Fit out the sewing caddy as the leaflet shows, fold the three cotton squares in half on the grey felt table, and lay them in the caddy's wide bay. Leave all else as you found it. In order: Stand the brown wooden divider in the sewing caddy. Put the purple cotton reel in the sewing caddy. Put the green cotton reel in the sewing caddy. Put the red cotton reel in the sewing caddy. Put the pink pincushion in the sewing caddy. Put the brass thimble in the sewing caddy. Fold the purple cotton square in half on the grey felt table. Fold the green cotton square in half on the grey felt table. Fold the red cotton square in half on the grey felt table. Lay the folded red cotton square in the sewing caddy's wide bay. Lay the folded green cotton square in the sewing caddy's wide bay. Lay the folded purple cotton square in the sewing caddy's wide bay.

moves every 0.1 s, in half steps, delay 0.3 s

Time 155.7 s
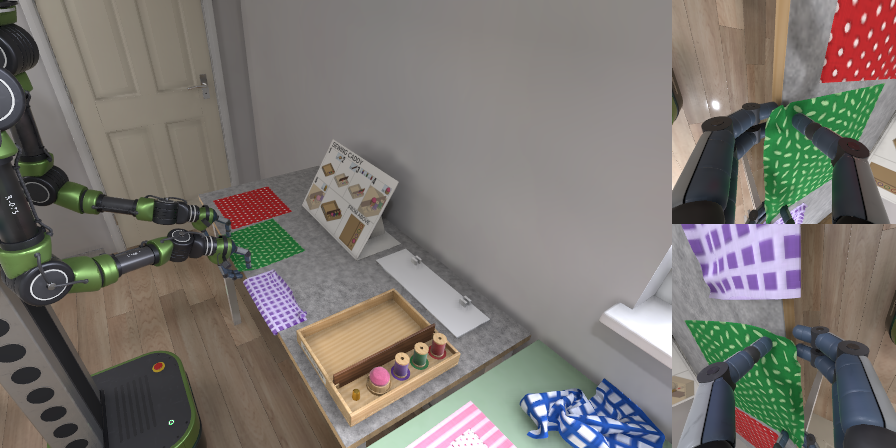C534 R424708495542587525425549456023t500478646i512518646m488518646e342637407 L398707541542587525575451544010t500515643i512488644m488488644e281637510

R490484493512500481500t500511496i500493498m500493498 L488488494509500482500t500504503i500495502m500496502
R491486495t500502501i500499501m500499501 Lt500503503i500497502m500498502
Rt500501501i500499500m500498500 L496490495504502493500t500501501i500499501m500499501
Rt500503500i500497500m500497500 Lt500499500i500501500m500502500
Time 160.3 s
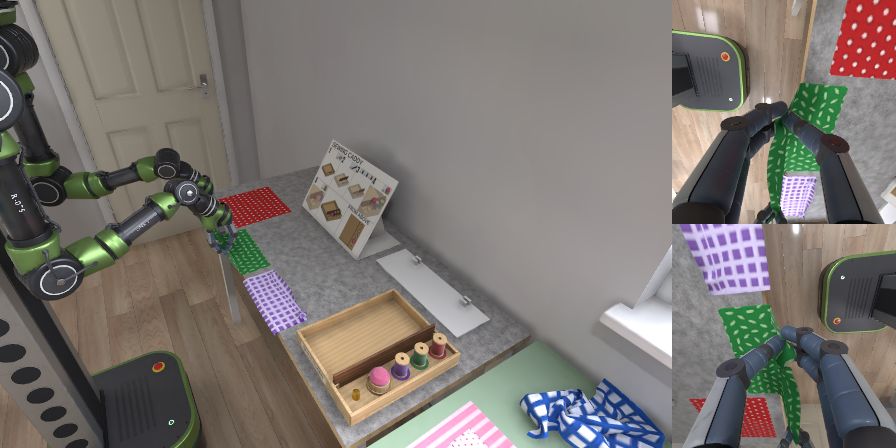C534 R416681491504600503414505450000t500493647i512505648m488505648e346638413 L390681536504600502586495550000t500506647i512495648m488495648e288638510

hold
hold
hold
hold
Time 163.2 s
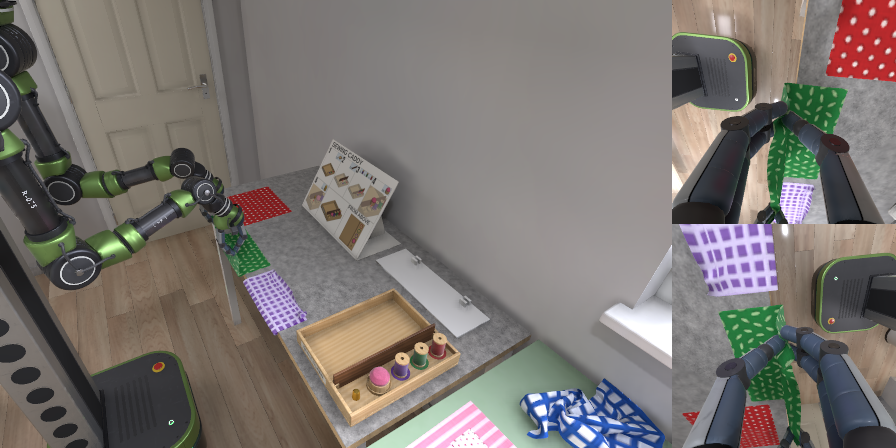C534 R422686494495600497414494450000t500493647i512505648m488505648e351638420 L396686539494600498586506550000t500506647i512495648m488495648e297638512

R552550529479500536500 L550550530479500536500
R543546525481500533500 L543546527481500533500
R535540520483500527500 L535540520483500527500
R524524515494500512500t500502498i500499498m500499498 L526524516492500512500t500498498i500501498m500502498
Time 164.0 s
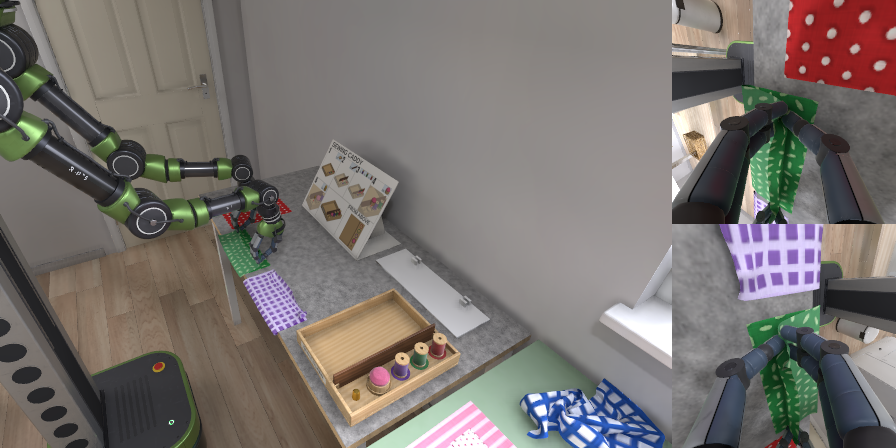C534 R438701503461589478423455455000t500493646i512505647m488505648e383624449 L412701548461589478577545545000t500506647i512495648m488495648e339624526

R509494505516500474500t500486500i500515500m500515500 L509494505516500474500t500515499i500485500m500485500
R512482506511500479500 L512480506513500480500t500515500i500485500m500485500
R512464508508500484500 L512462506507500486500
R502440501509500482500 L500442500509500482500
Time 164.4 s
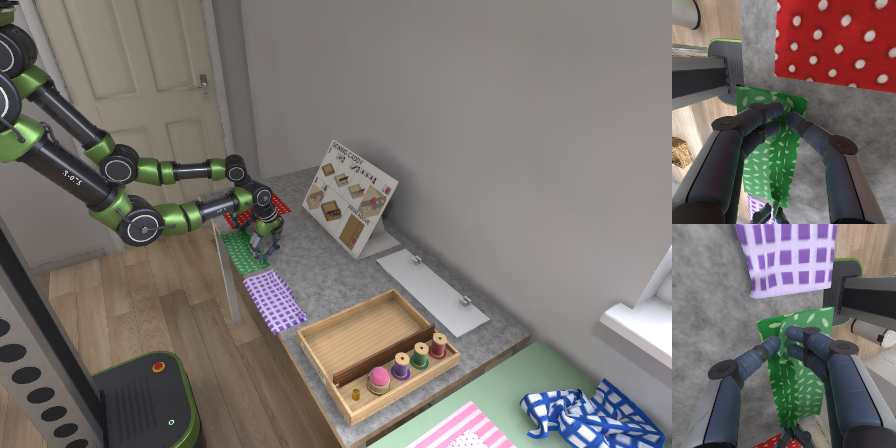C534 R440700504472595485418469452009t500486646i512512646m488512647e380627446 L414701549472595485582532548006t500512645i512489647m488489646e334627524

R481430488515500476500 L483430489515500476500
R445436467517500471500 L445438467517500471500
R410452447518500469500 L410452447519500467500
R387470432517502471500 L386470434518500469500
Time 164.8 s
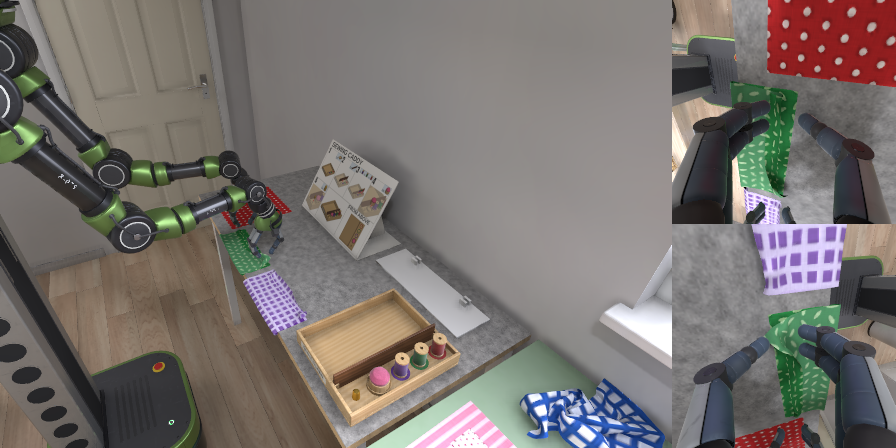C534 R442695505483598490415480451032t500475646i512524646m488524647e375629442 L416695550482598490585521549031t500525646i512477647m488476646e329630522

R381484429517502473500 L380482431517500473500
R396492439514500478500 L396490439514500478500
R421498452509500482500 L420496454508500484500
R452500471 L451498472505500491500
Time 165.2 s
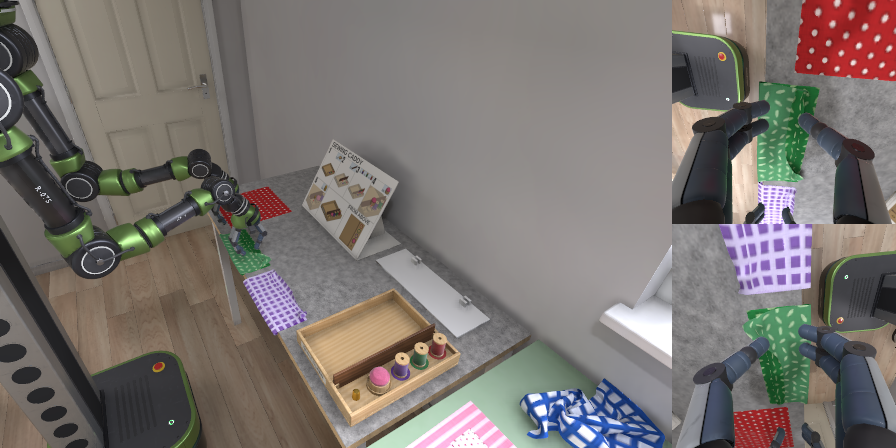C534 R429687498499600500413500450032t500475646i512524646m488524647e359636428 L403688543499600500586500550032t500525646i512476647m488476646e308636515

R476500485 L475500487
hold
hold
hold
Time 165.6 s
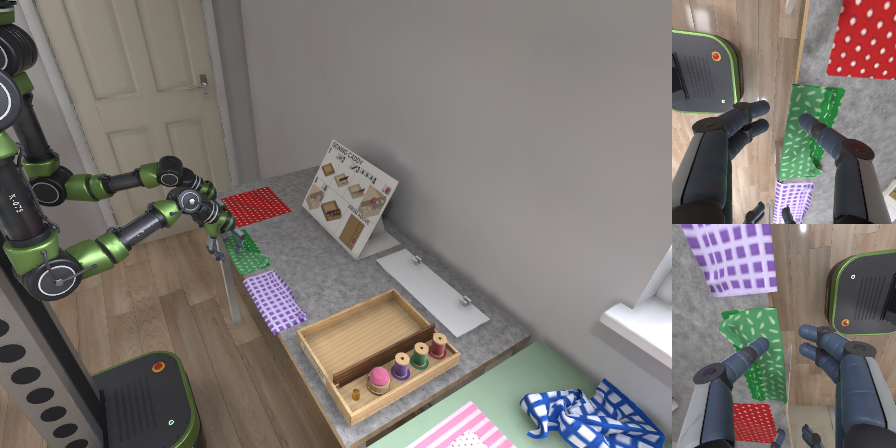C534 R417687491509599505414511450032t500475646i512524646m488524647e345638412 L391687536508600505586490550032t500525646i512476647m488476646e287638510

hold
hold
hold
R496500498 L497500496
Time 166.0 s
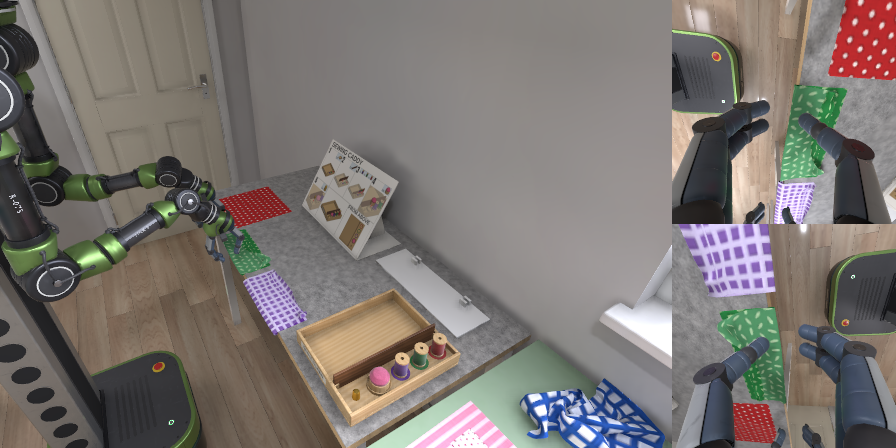C534 R417687491509599505414510450032t500475646i512524646m488524647e344638410 L391687536508600505586490550032t500525646i512476647m488476646e286637510

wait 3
R501506521505500494500t500504500i500496500m500495500 L509506505505502491500t500496500i500504500m500504500
R505516543510500485500t500505500i500490500m500494500 L521516511510502485500t500495500i500510500m500510500
R510526568515500476500t500505500 L536526518516502474500t500495500i500505500m500506500
R512534585518500469500t500505500i500495500m500494500 L545534526519500467500t500495500i500505500m500505500
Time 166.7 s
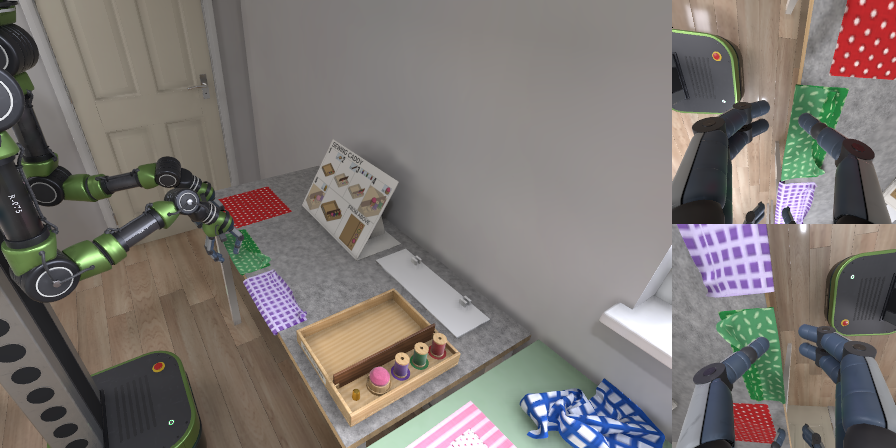C534 R416687491509599505414510450032t500475646i512524646m488524647e344638410 L390687536508600505586490550032t500525646i512476647m488476646e285637510

R513538597520500465500t500505500i500497500m500495500 L552538529521500464500t500495500i500504500m500504500
R513538601521498464500t500503499m500497499 L555538529521500464500t500497499i500503499m500503499
R510536593520498465500t500508497i500493498m500493498 L551536524520502465500t500491497i500508498m500508498
R510534582519498472500t500503499i500498499m500497499 L544534520517502471500t500497499i500502499m500502499
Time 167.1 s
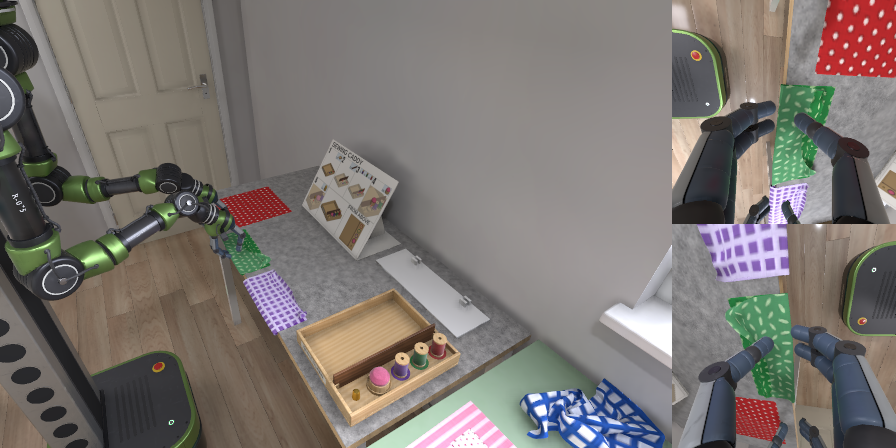C534 R418690499519597511415522452019t500480646i512516646m488518647e345638412 L395690538519597512584478549019t500519646i512483647m488483647e285637510

R506532557515498481500t500506498i500496498m500495498 L531532514511502479500t500494498i500504499m500504499
R506530537509498487500t500498502i500503501m500502501 L522530509507502486500t500503502i500497501m500497501
R506528519 L513530505
R506526510 L510528503
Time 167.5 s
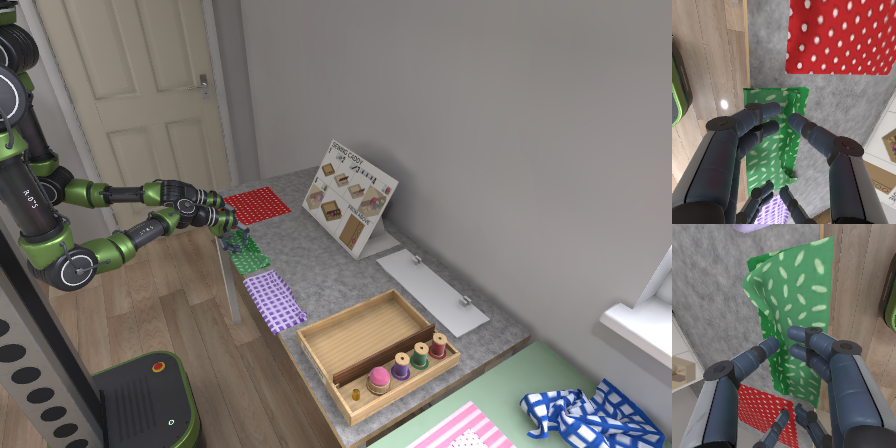C534 R421696515537590521422543455007t500487644i512511645m488512646e349638419 L404696543537590522578457545006t500512644i512489645m488489645e286638510

R504518505
R504510502 L504510502
R506504501 L504502505
R511500506 L510500507
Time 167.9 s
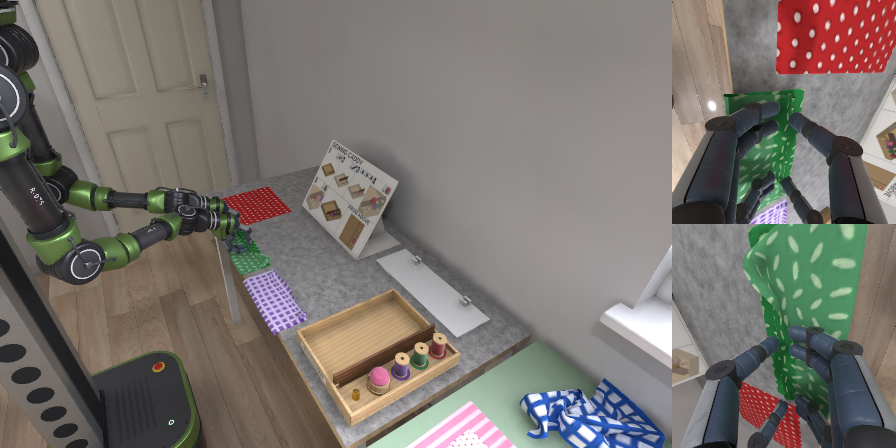C534 R422701520542587525424549456011t500486645i512514646m488513646e351637423 L408701545542587525576451543011t500515645i512486646m488487646e289638511

R516498508 L516498508
R520498510 L520498510
R520500510 L520500510
R520500510 L519498512
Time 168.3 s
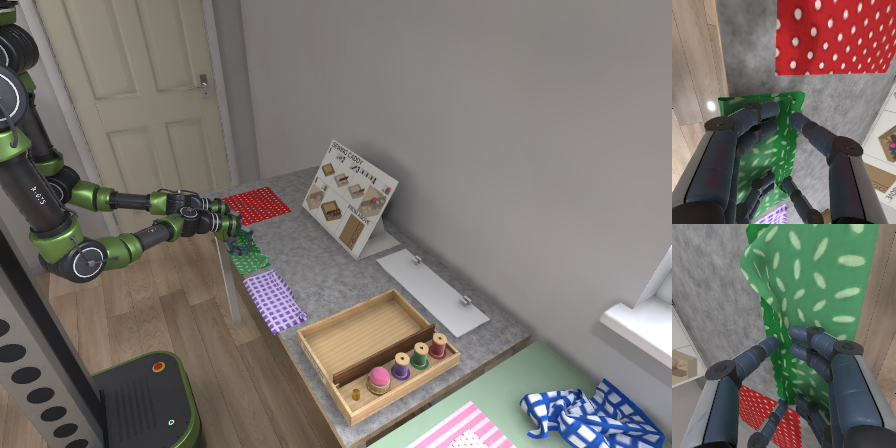C534 R423703521542587525425549456011t500485646i512514646m488514647e352637424 L409703546542587525576451543012t500515646i512486646m488486646e290638511

R518498509 L517498511
R518498509 L517498511
R517498511 L518498509
R517498511 L518498509
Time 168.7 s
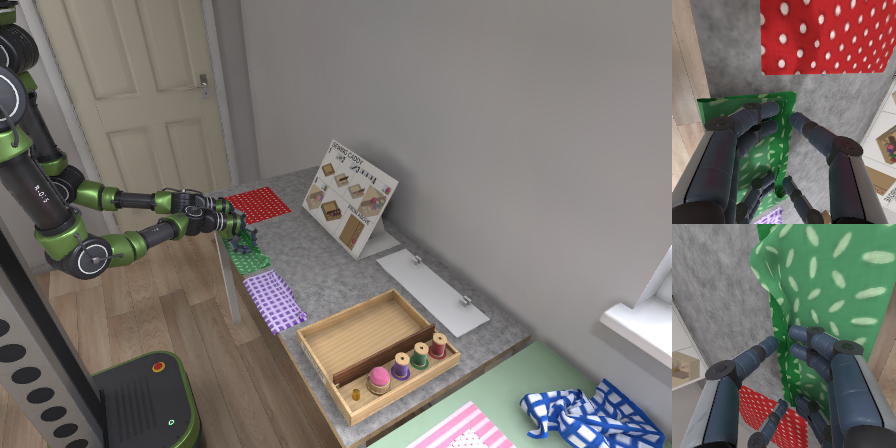C534 R427703522542587525425549456011t500485646i512514646m488514647e353637427 L412703547542587525576451543012t500515646i512486646m488486646e294638511

hold
L505500503
hold
hold
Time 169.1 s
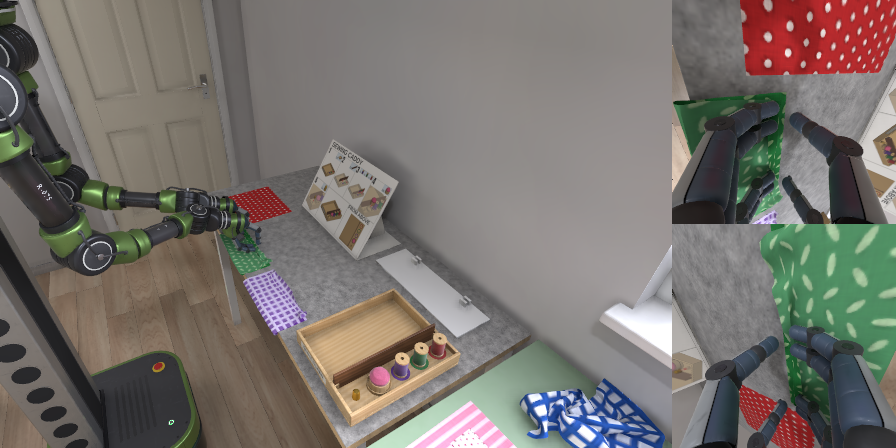C534 R430703524542587525425549456011t500485646i512514646m488514647e355636429 L415703549542587525576451543012t500515646i512486646m488486646e297638512

hold
hold
hold
L500498500
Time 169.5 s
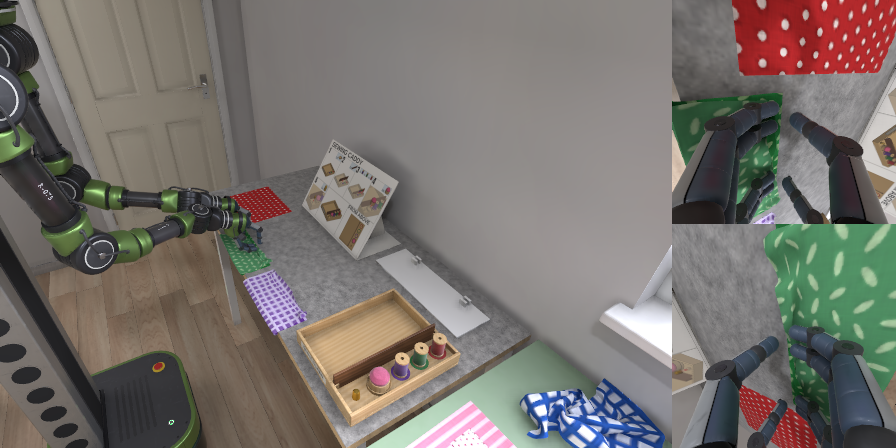C534 R430703525542587525425549456011t500485646i512514646m488514647e355636430 L416703550542587525576451543012t500515646i512486646m488486646e298638512

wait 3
R508498502 L506498501
R515498506500502500500 L512498506
R520498508 L518500509499500502500
R521500511 L521500511
R521500511 L521500511
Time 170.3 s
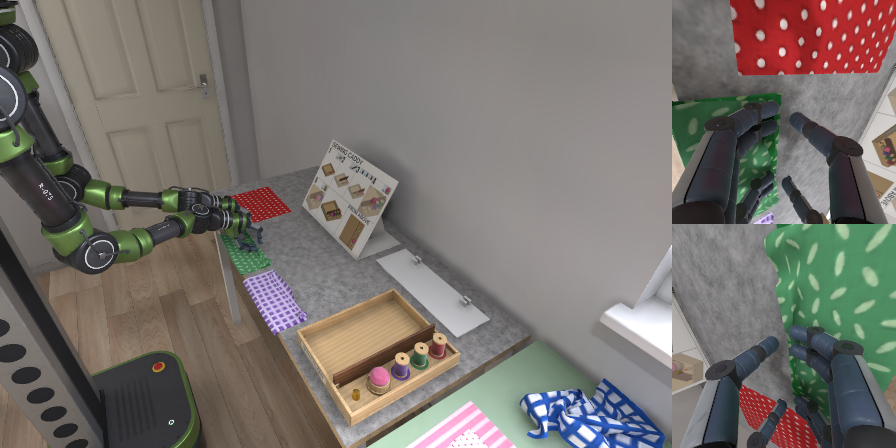C534 R431703525542587525425549456011t500485646i512514646m488514647e355636430 L416703550542587525576451543012t500515646i512486646m488486646e298638512

R521496511 L521496511
R518484509 L518484509
R513472505499500502500t500496500i500504500m500504500 L511470506t500504500i500496501m500496501
R501460489497500505500t500487500i500512500m500513500 L496458498498500504500t500512500i500488501m500488501
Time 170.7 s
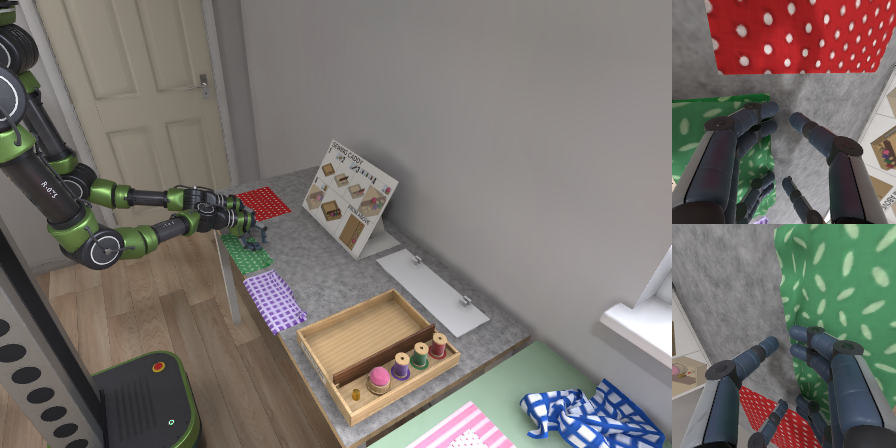C534 R435703527542587524424549457011t500485646i512514646m488514647e357636433 L420703552542588524576452543012t500515646i512486646m488486646e302637513

R488456467494500511500m500512500 L475454487494500508500i500488500m500488500
R468458436491500518500 L448456471489500517500
R451460407485500524500 L424460456485500524500
R439462387483498529500 L407464445483500529500i500499500
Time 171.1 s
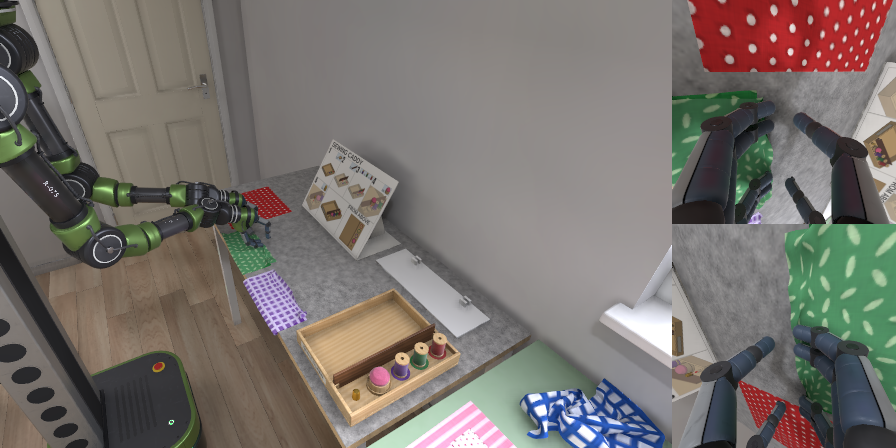C534 R437699527541588524423547456025t500478646i512520646m488520647e358635434 L421699553541588524577453544025t500522646i512480647m488480647e303637514

R432464379481498533500 L396464439481500533500
R432466379481498533500 L395466441481500533500
R436468385482500531500 L401468444481500533500
R444472403483500527500 L418472453485500528500
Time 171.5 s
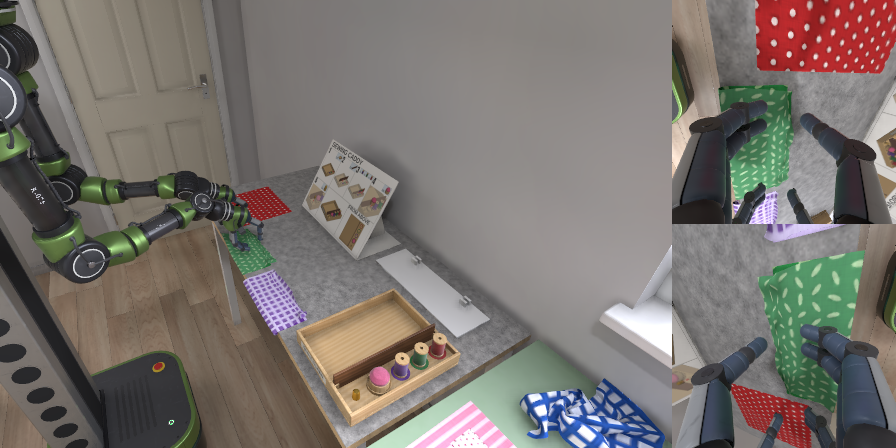C534 R429693513529594517418534454036t500473646i512526646m488526647e353637424 L409692546529594517581466547036t500527646i512474647m488474646e296638512

R457478426487500520500 L437478465488500523500
R473486452491500513500 L459486479
L479494489
R494498490498500504500
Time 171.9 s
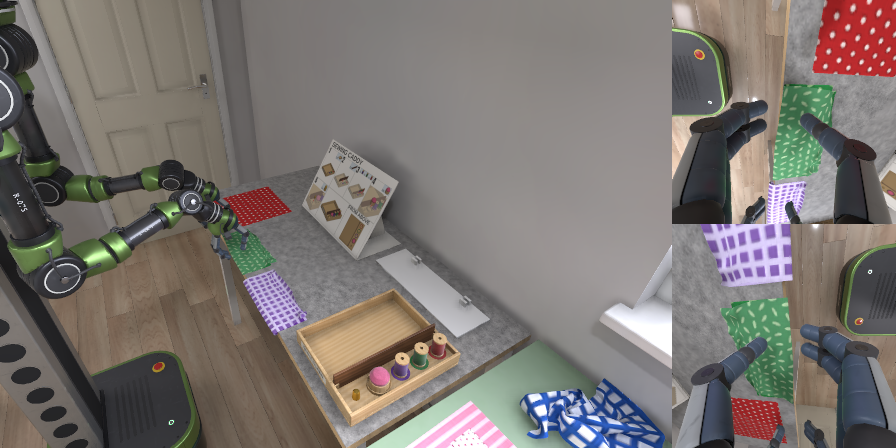C534 R419688495513599508414516451037t500473646i512526646m488526647e346638413 L394688538513599508586484549036t500527646i512474647m488474646e287638510

hold
hold
hold
R515508515504500493500 L518508505503500495500
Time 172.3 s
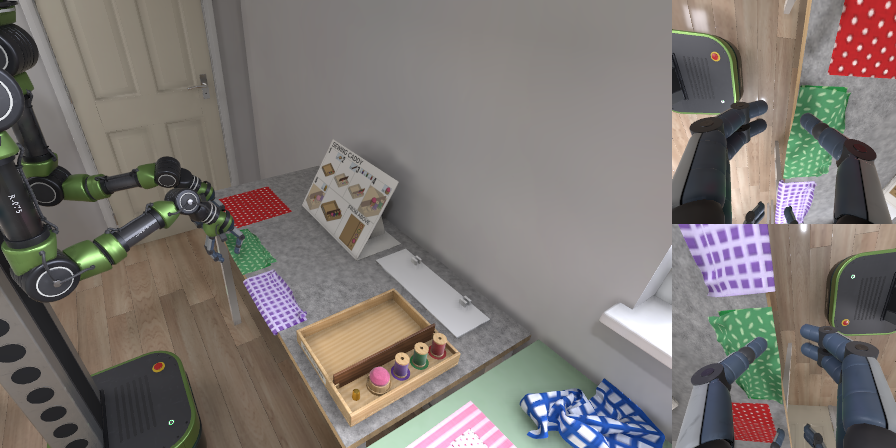C534 R417687491509599506414510450037t500473646i512526646m488526647e344638410 L390687536509599506586489550036t500527646i512474647m488474646e285637510

R533520533507500486500 L540520510506500488500
R556534554512500477500 L567534519512500477500
R571542568517500473500 L585542524517500473500
R574544574517500471500 L591546525518502469500
R570544570517500473500 L587544523517502471500
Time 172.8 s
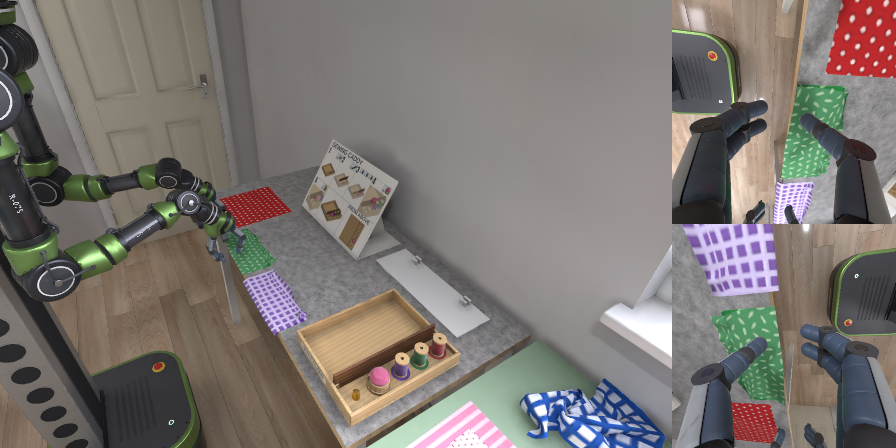C534 R418688492511599507414513451037t500473646i512526646m488526647e345638411 L393688536511599507586487550036t500527646i512474647m488474646e286638510

R551540554512498477500 L566540516512502477500
R532536534508498484500 L543536509508500484500
R515534519 L521534504
R505532507 L507532499
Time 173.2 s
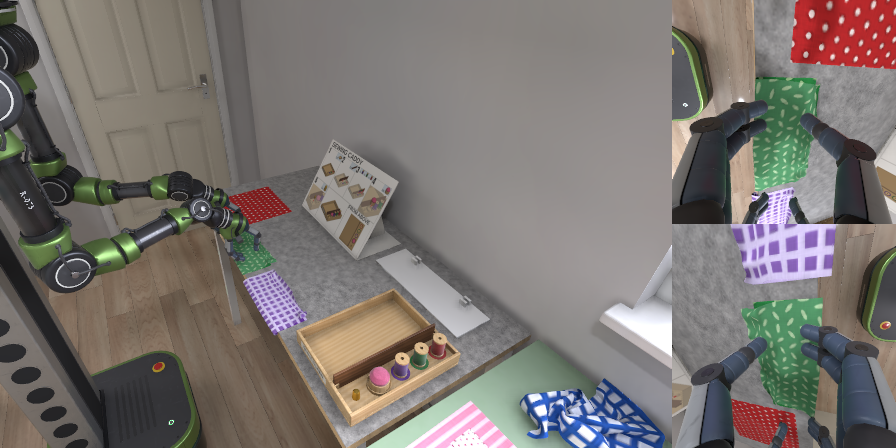C534 R430695504526596515417530453037t500473646i512526646m488526647e350638418 L407695540525596515583470548036t500527646i512474647m488473646e293638511

R501522503 L501522498
R498512499503500499500 L498512499
R493504496 L496504498
R485500490 L491502495
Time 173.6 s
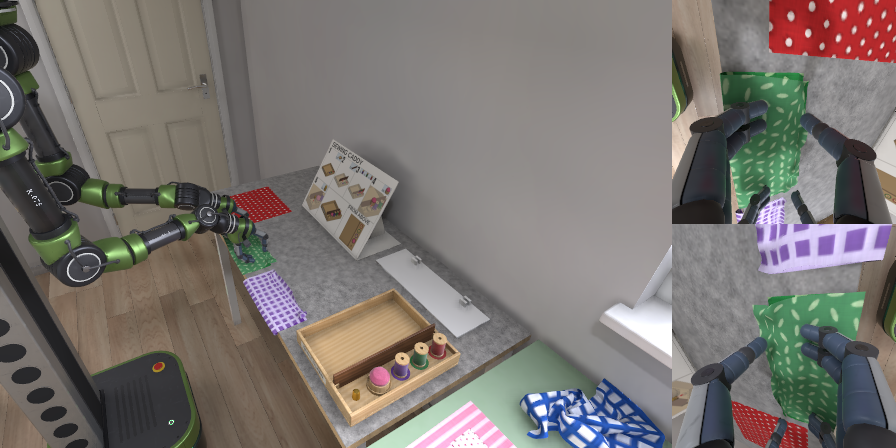C534 R435701508532593518420537453037t500473646i512526646m488526647e352637422 L413701542532593519581463547036t500527646i512474647m488473646e297638512

R480500487 L488502494
R478500486 L486500493
R478500486 L484500492i500498501m500499501
R478500486i500501501 L486500493i500497501m500498501
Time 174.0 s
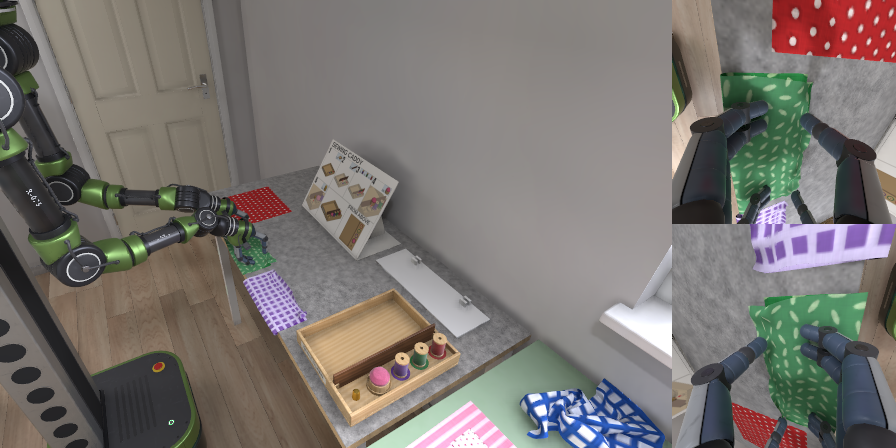C534 R434702508532593519420537454036t500473646i512526646m488525646e352637422 L412702542532593519580463547035t500527646i512475646m488474646e297638512

L490500493
Rm500502501
R495500497i500502501 Li500496500m500497501
L498500499
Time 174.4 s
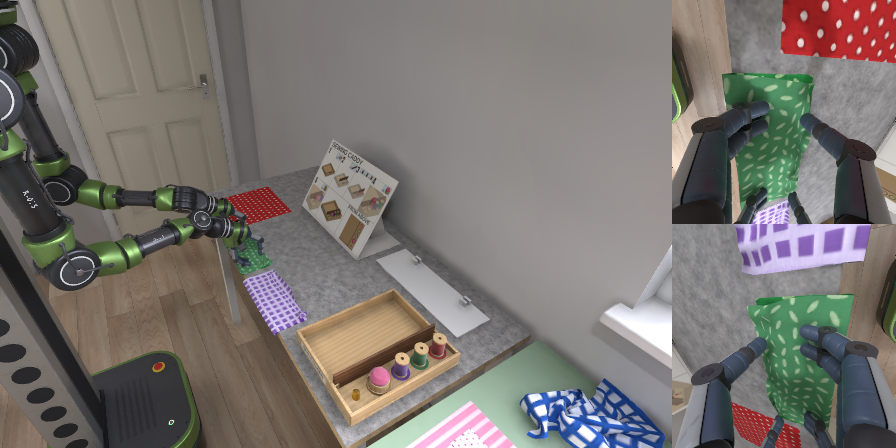C534 R431702506532593519420537454036t500473646i512525646m488525646e350638419 L410702541532593519580463547034t500527646i512476646m488475646e295638511

Ri500503501
Li500496501m500496501
Ri500504500m500503500
hold
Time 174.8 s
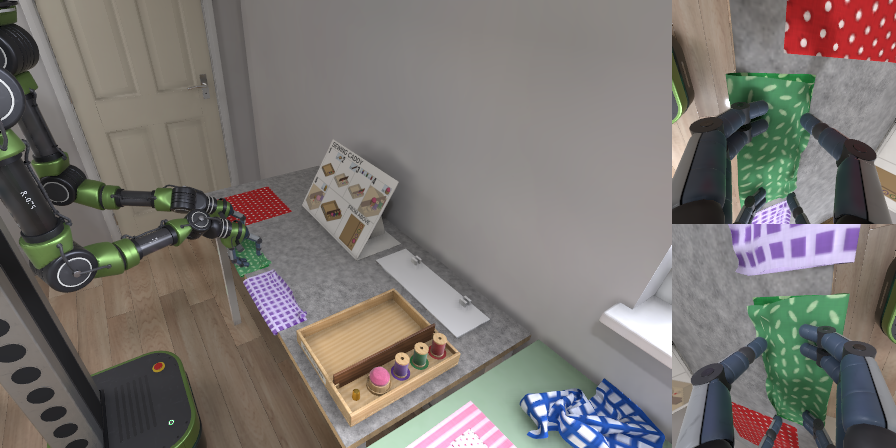C534 R430702505532593519420537454035t500473646i512525647m488525647e349638418 L410702540532593519580463546035t500527646i512474646m488475646e294638511

L498502499m500496501
R498502499 L498504499
R498504499i500504501m500503501 L496508498501500498500m500495501
L493508496
R496504498 L488508494
R495504497 L486506493
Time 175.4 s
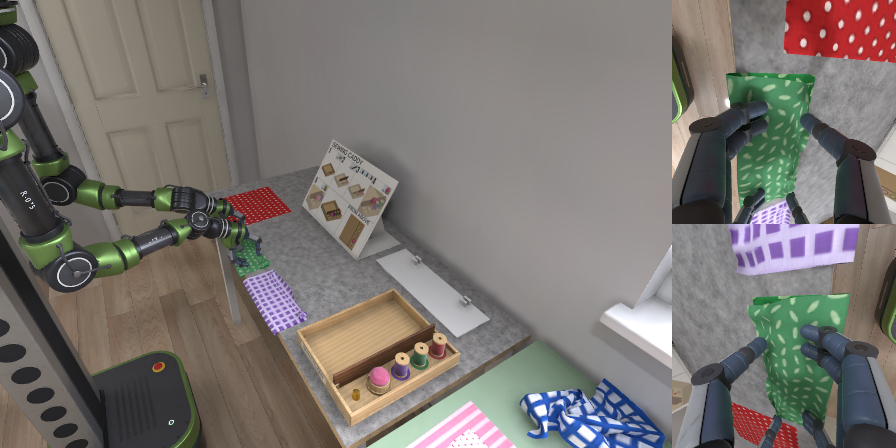C534 R430702505532593519420537454036t500473646i512526646m488526646e349638418 L410702540532593519580463546035t500527646i512474646m488475646e294638511

Rm500504501 L484506492i500494502m500493502
R495504497 Lm500492502
R495500497i500506502 L489500494i500493502
R495484497m500505502 L492484498i500492502m500491502
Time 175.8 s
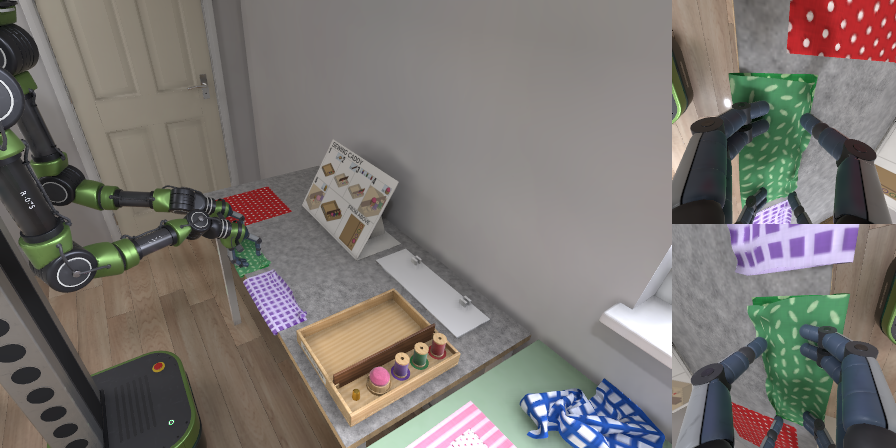C534 R430702505532593519420537454035t500473646i512525646m488525646e349638418 L409702540533593519580462546033t500527646i512476646m488477646e293638511

R494464495499502502500m500506502 L490466497499500502500i500491502m500490502
R486448484495500506500i500506501 L479452496495500509500
R474440468491500513500i500500499m500499500 L461442493490500515500i500501500m500500499
R453440447484500526500i500497499m500497499 L436440489484500526500i500504499m500505499
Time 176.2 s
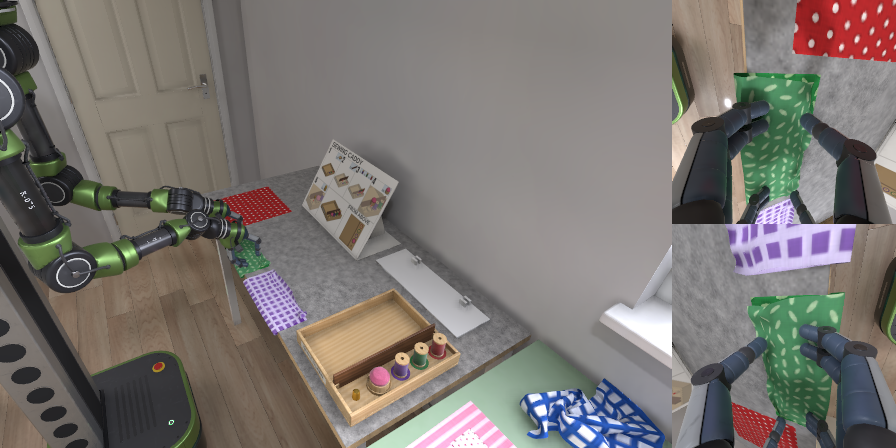C534 R429702505532593519420537454036t500473646i512526647m488526647e349638417 L408702539533593519580462546035t500527646i512474647m488474647e292638511

R440444433481500533500i500496499 L420442485481500533500i500505499m500506499
R439450435481500533500m500498499 L421450484481502533500
R450462445483498527500 L433462486483502527500
R468474466490498520500 L457476491
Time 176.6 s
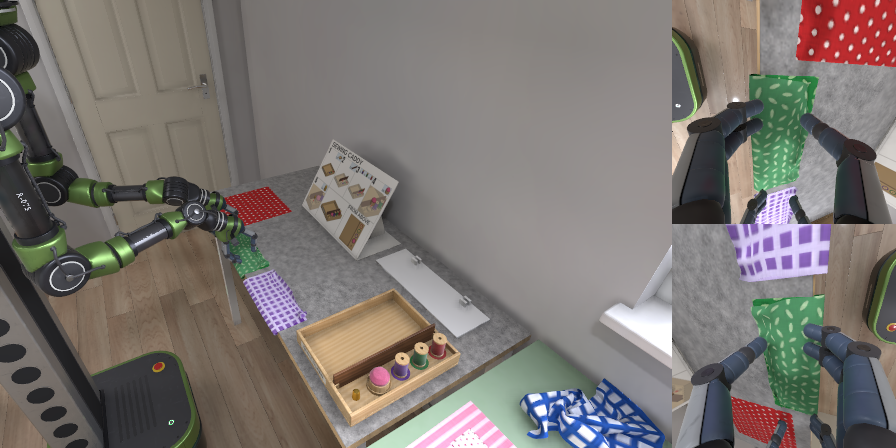C534 R426694501526595515417530453039t500473646i512529647m488528648e347638414 L402694538526595515582470548040t500527646i512470648m488470647e288638511

L478488495494500511500
hold
R496498498
hold
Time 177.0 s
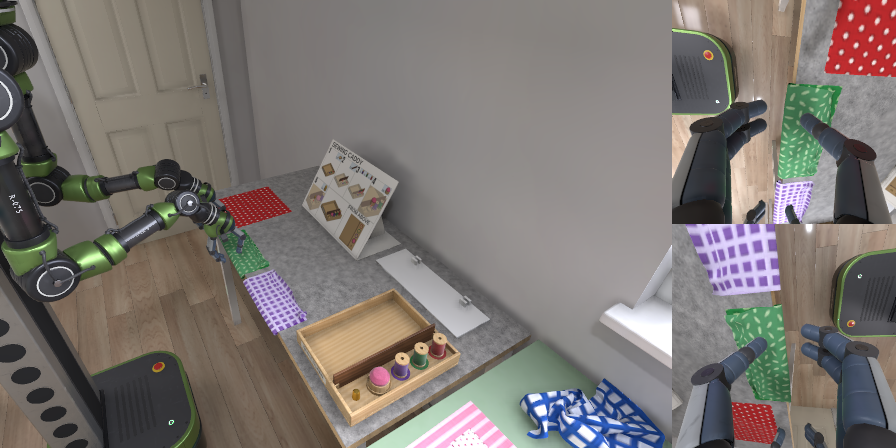C534 R417687491511599506414513450037t500473646i512527647m488526647e344638410 L391688536511599506586487549036t500527646i512473647m488473647e284637510

hold
B500503500
B500512500
B500524500
